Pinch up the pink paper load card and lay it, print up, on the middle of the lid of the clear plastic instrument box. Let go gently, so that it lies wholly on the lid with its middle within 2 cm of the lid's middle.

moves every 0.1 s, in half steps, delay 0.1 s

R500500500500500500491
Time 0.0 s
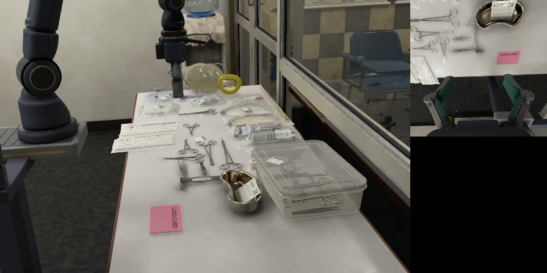C521 R478584552500600500509500400096e427481523

R497508488502490499500
R495522468505476497500
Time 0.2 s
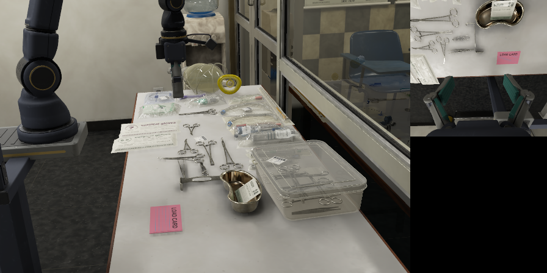C521 R478584551500600500512500401096e427481522

R492540444508462493500
R489556423509452492500
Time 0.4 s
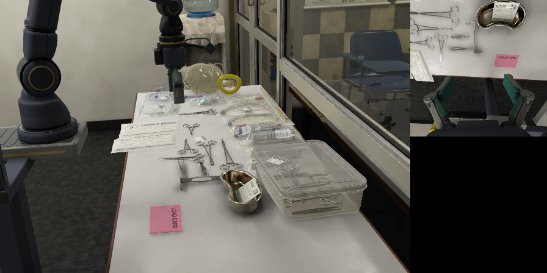C521 R477589545502600504526503404094e426481520

R485564413511446491500
R484568412510442489500
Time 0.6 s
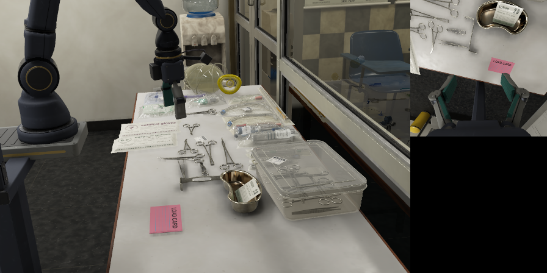C521 R476596536504599509545506411087e428481517

R486570415508444490500
R487572419508444490500
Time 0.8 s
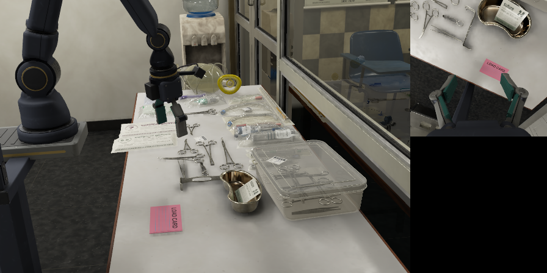C521 R474604526506599514563507423087e434483512

R487576424508444490500
R487582424509444492500
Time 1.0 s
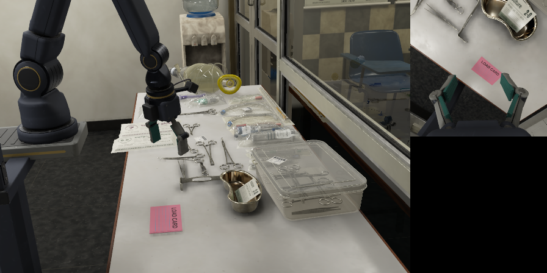C521 R473613518506598519579507439087e443487501

R488586430511444491500
R491592438510444489500
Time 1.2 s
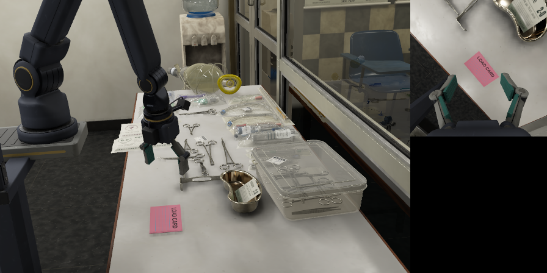C521 R471623510504597525590507458087e450496485

R492594449510444489500
R493590465510444489500
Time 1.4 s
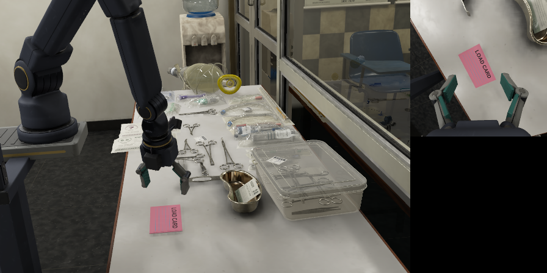C521 R471633504502595530598505479087e455507472

R494574478507450491500
R497552488504462495500
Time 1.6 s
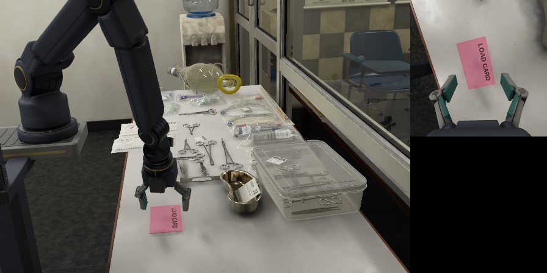C521 R470642502499594533600502499087e458517465

R500530496502478496500
hold
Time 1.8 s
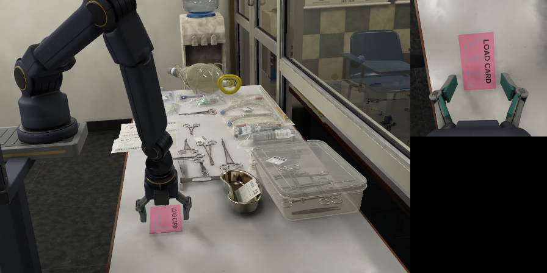C521 R470646501497594534600500508087e459521463

R500500500
hold
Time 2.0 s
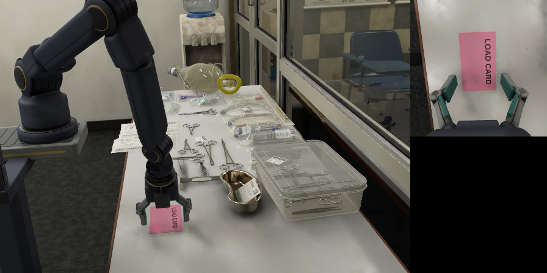C521 R470646501497594534600500509087e459521463

R500500500500500500500
R500504500
R502510499
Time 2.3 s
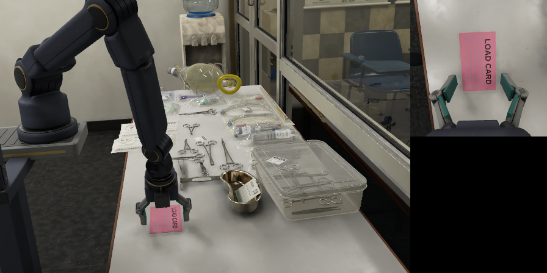C521 R470646501497594534600500509087e459522463

R502512499
R500510500
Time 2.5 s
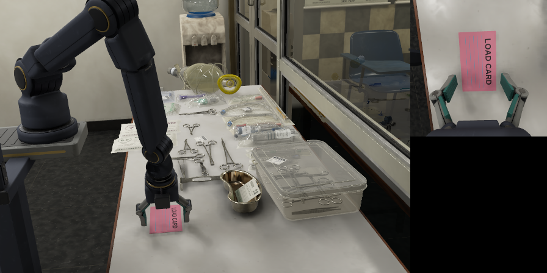C521 R470648501497594534600500509087e460523463

R500506500
hold
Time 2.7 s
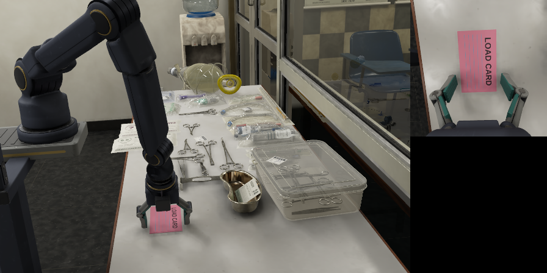C521 R470648501497594534600500509087e460524463

hold
R500500500500500500488
R500502500
hold
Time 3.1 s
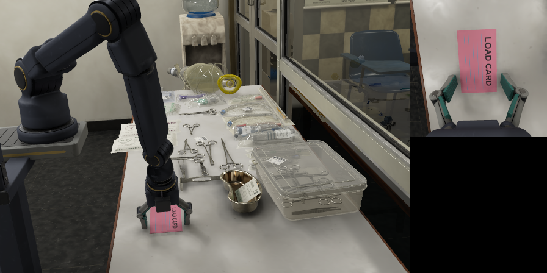C521 R470649501497594534600500509087e460524463

hold
hold
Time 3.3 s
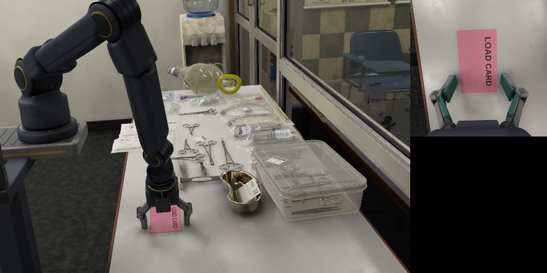C521 R470649501497594534600500509084e461524463

hold
hold
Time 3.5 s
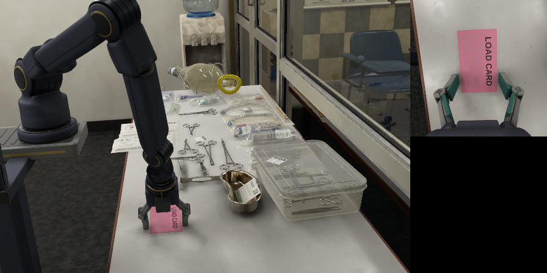C521 R470649501497594534600500509077e460524463

hold
hold
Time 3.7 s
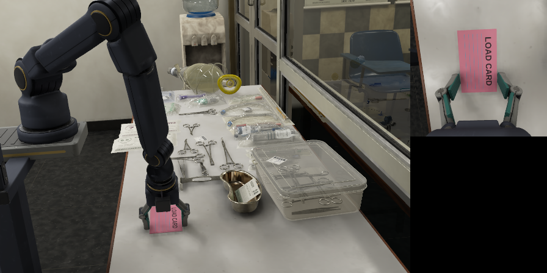C521 R470648501497594534600500509076e460524463

hold
R503484501
R508462505500502500500
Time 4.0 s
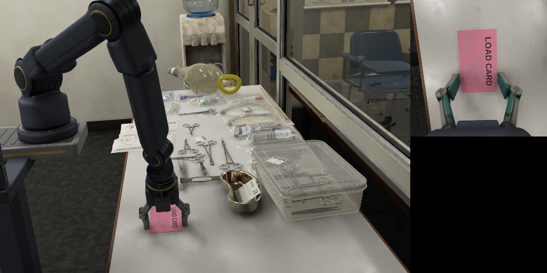C521 R470647501497594534600500509076e460522463

R523436512500514500500
R545420520500528500500
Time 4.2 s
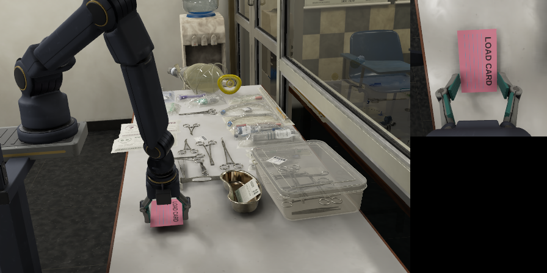C521 R473640502499594534600500504076e457516466

R564422529501542502500
R581432538502550499500
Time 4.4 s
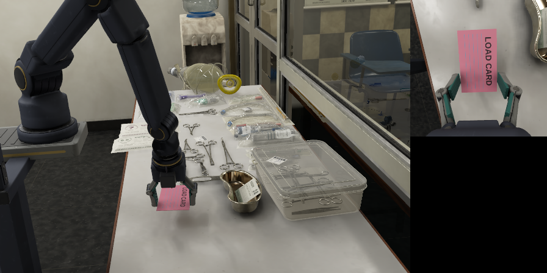C521 R479631505504594533599500488076e454508471

R591444543502554499500
R597454545500554500500
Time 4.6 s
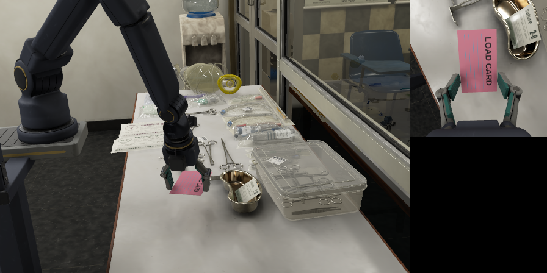C521 R489625510511594532595500468076e455504477

R602464546500554500500
R605472547502554499500
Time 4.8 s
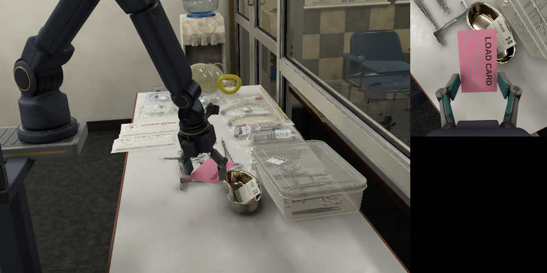C521 R501621515517594529586500449076e457501486

R602480546502554499500
R602488546499554498500
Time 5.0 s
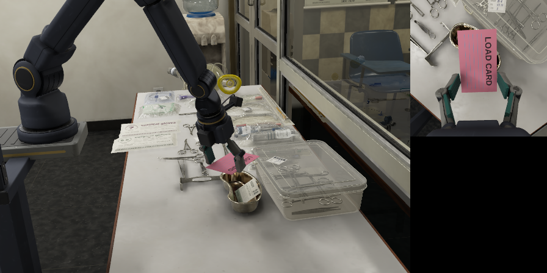C521 R512618520522594525574501432076e461501496

R605494547499554498500
R605500547500554500500
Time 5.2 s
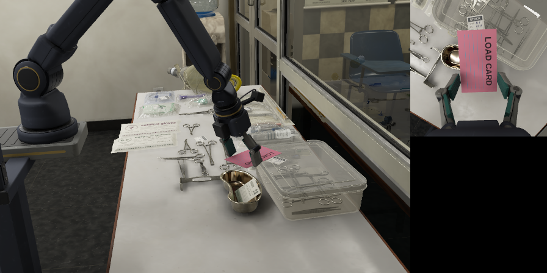C521 R524617525527594520558500419076e465503507

R603510543500554500500
R596520540499552498500
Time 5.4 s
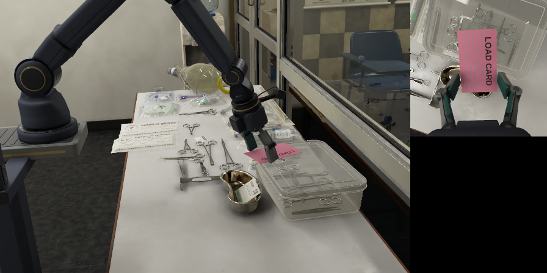C521 R536618530530594514540501408076e469509520

R579530534498542497500
R560538527499530498500
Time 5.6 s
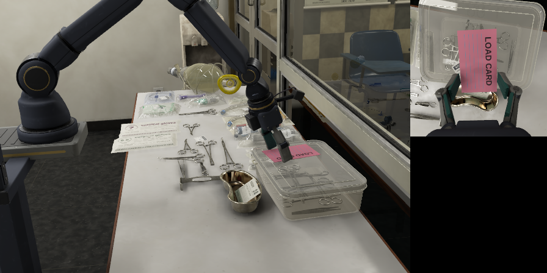C521 R545621535533594508524500403076e472516530

R536538513499516498500
R514530503e512530516
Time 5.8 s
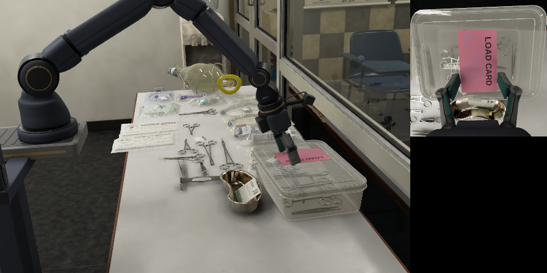C521 R549625537533594506517500401076e475522534

R503516498
R501506497
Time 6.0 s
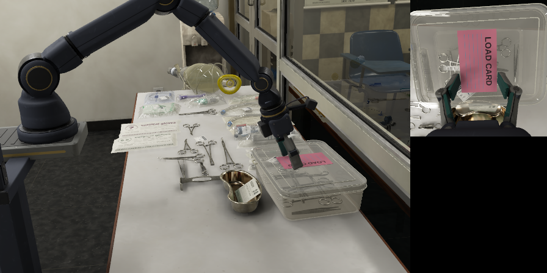C521 R550627537534594506517500401076e475524535

R501502497
hold
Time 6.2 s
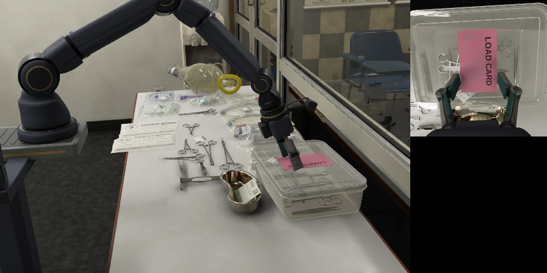C521 R550627537534594506517500401076e475524534

hold
R500504500
R500506500500500500512
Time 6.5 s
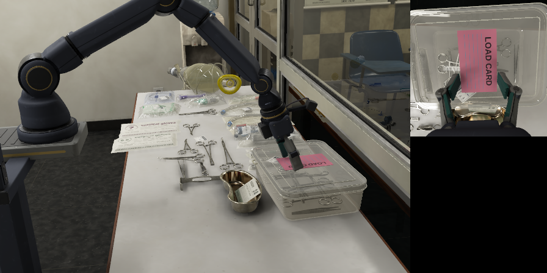C521 R550627537534594506517500401076e475524534

hold
hold
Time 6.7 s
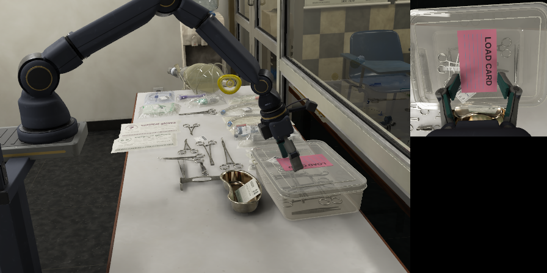C521 R550628537534594506517500401076e476524534

hold
hold
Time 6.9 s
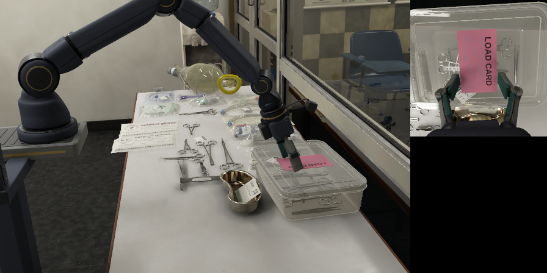C521 R550628537534594506517500401083e476524534

hold
R500496500500500500508
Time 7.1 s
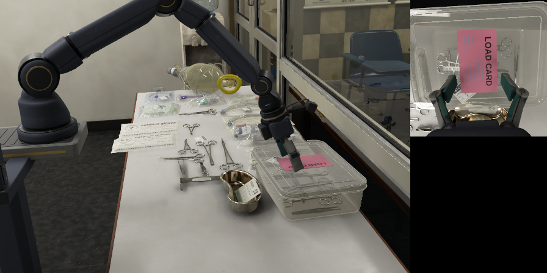C521 R550628537534594506517500401088e476524534

R500484500
R497466499
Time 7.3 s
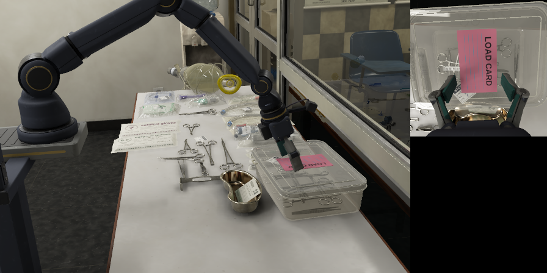C521 R550627537534594506517500401094e475523534

R492444498
R484430496
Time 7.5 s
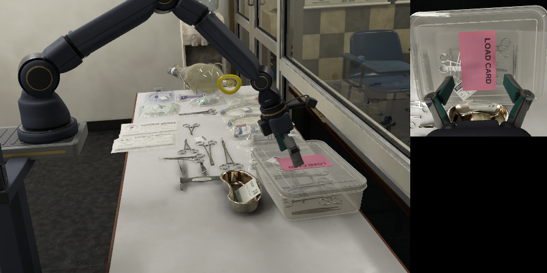C521 R549623537534594506517500401096e473519534

R469428495
R459438494
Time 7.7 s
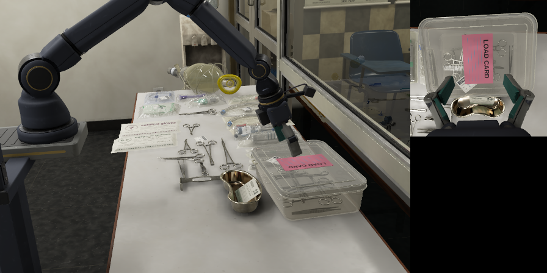C521 R547614536534594506517500401096e468512534

R460456491
R468476493
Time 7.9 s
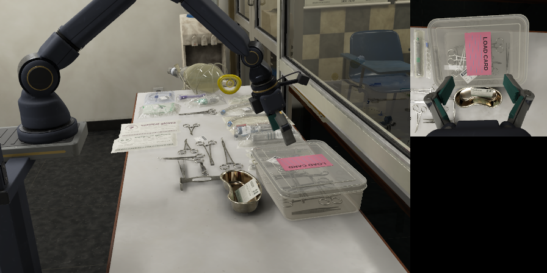C521 R542608535534594506517500401096e464506533

R482490497
hold
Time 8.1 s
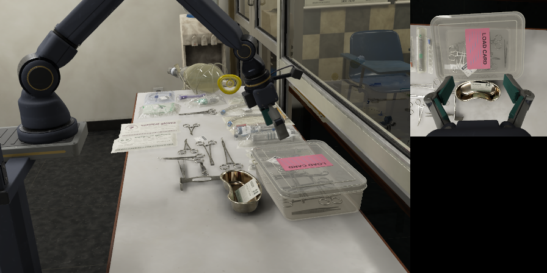C521 R539606535534594506517500401096e462504533

hold
R500500500
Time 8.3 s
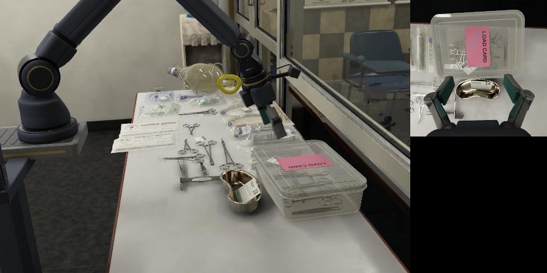C521 R539606535534594506517500401096e462504533

hold
hold
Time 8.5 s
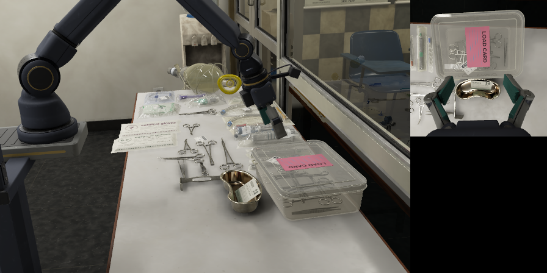C521 R539606535534594506517500401096e462504533

hold
hold
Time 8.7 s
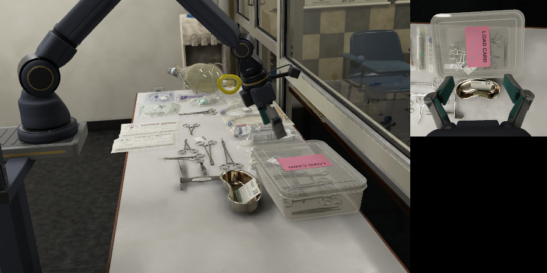C521 R539606535534594506517500401096e462504533

hold
hold
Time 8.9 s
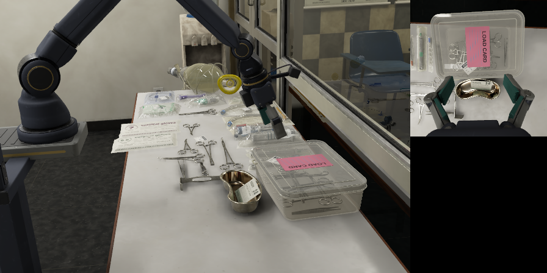C521 R539606535534594506517500401096e462504533

done
